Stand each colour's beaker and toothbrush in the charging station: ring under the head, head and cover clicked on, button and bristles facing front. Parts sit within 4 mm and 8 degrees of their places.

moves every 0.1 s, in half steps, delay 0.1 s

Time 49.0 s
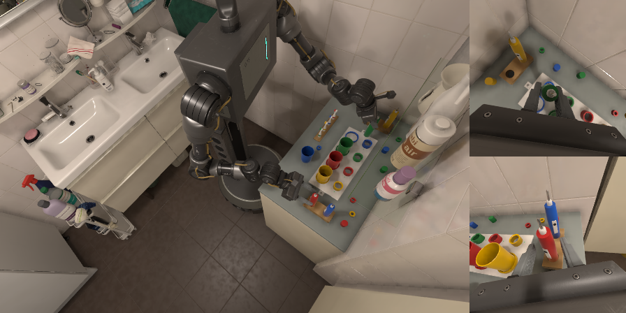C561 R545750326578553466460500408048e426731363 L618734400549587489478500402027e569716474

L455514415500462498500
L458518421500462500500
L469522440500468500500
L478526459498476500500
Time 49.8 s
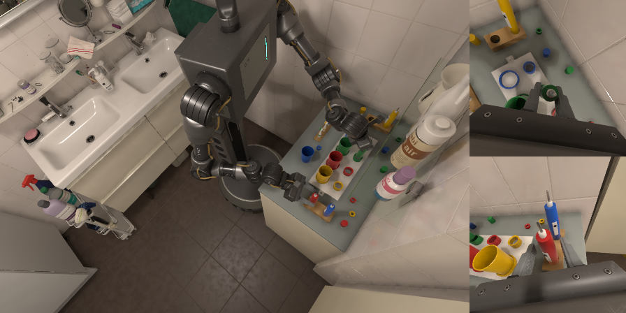C561 R546750326578553466460500408048e428731362 L607742380550586506512500401027e570707450

hold
L500502500500498500500
L500506500500496500500
L500514500
L500520500
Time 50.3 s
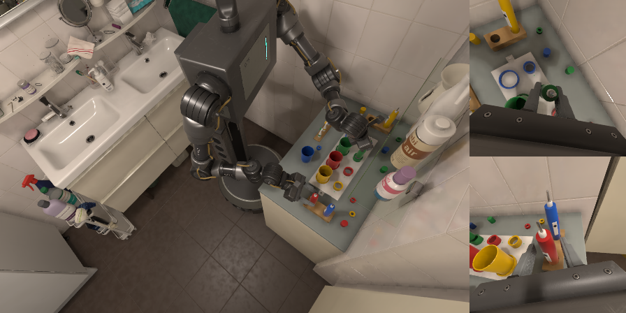C561 R546750326578553466460500408048e428731362 L607742380550587506513500401027e570707450

L500524500
L500522500
L498520500
L498516500
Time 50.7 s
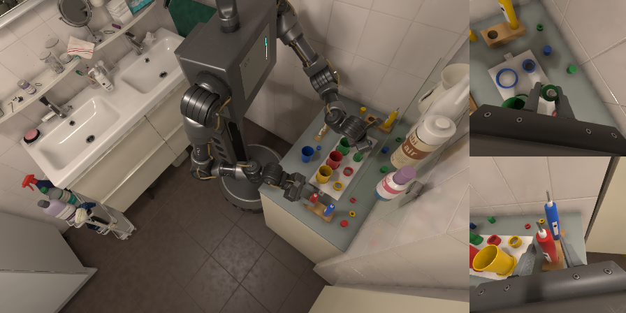C561 R546750326578553466460500408048e428731362 L607747380550587507514500401027e568708450

L500510500
hold
hold
hold
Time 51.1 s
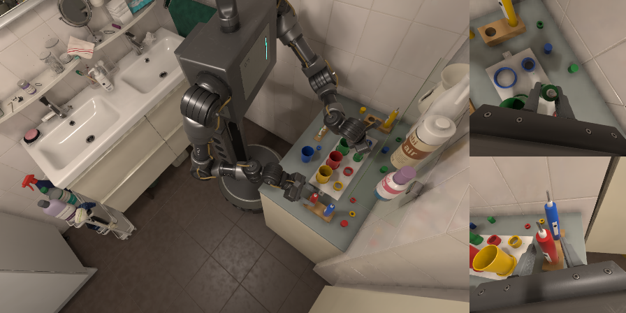C561 R546750326578553466460500408048e428731362 L607749380550587507513500401027e567709450

R500500500500500500473 L500500500500500500517
hold
hold
hold
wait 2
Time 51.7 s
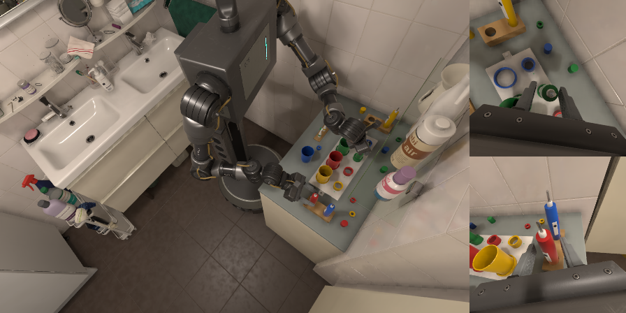C561 R546750326578553466460500408048e428731362 L607749380550587507513500401044e567709450

hold
hold
R500488500 L500488500
R500466500500500500493 L500466500
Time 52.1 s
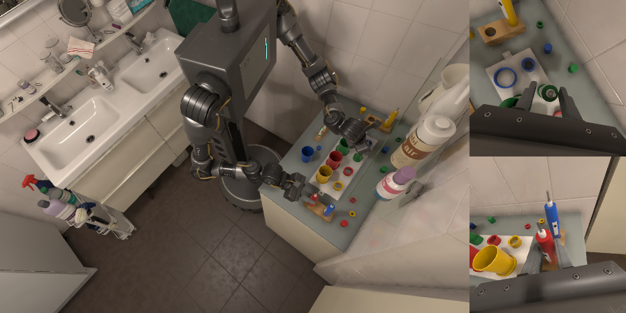C561 R546750326578553466460500408027e428731362 L607749380550587507513500401044e567709450

R509448505500496500504 L515454504500502502500
R522446515500490500500 L542462508499504508500
R545456532500482500500 L571478514500506512500
R572468550500474498500 L594492521499508510500
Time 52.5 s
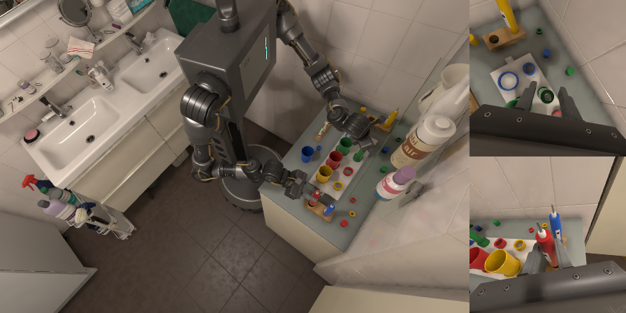C561 R548742327578553468462500407027e430732359 L611742381548588506512500401044e570707450

R588482564500472500500 L604504532499506506500
R593492571500474500500 L607514539
R592496578500480500500 L606520545500500498500
R588500580502484500500 L602528550501498492500
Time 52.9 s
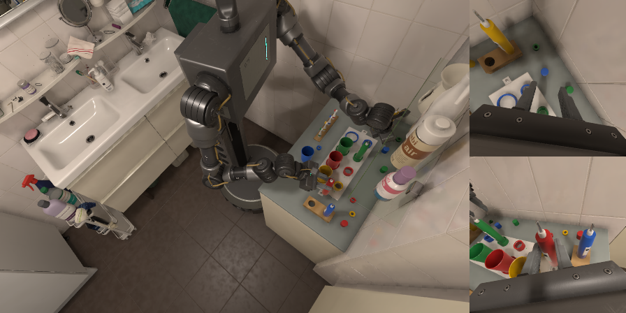C561 R563738338583553482479500402027e444733352 L630742386543590504508500400044e570707449

R584502577502490500500 L596540551502496486500
R579504573500494500500 L589554554503492479500
R568506567 L576568548503490475500
R557506558 L560580540504486473500
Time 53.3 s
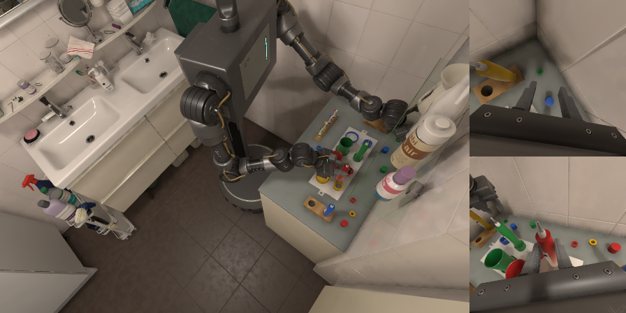C561 R580739353584553489486500401027e460734360 L649750396549587506511501401044e572705450

R546508542500502498500 L542580528504486473500
R536510525 L527570516504488475500
R524508513500502500500 L513560508501494482500
L508550503501498490500
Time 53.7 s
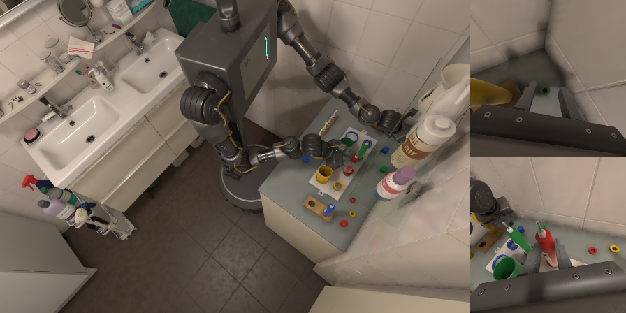C561 R591740362584553488486500401027e470733366 L659765402562577513520501402044e571703446

R502500502 L504534501
hold
L500504500
hold
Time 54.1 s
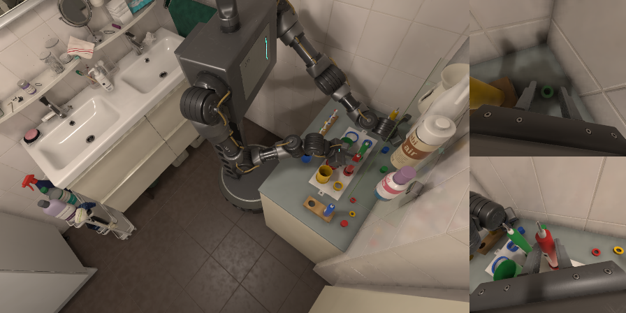C561 R592741363584553488486500401027e472732367 L660772403565574514521500402044e571700440

hold
R500502498500504500500
R500508498500508500500
R500514498
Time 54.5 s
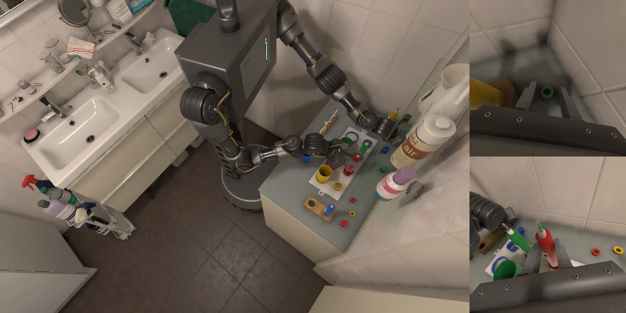C561 R592741362584553487485500401027e472732367 L660772402565574514521500402044e571700440

R498520500
R498522500
R498524500
R500520500
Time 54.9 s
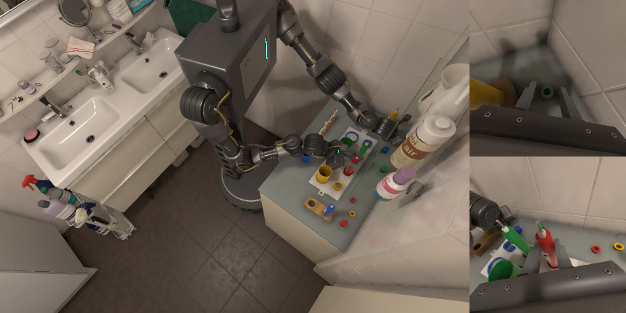C561 R592745362583553485482500402027e471733368 L660772402565574514521500402044e571700440

R500518500
hold
hold
R498500500
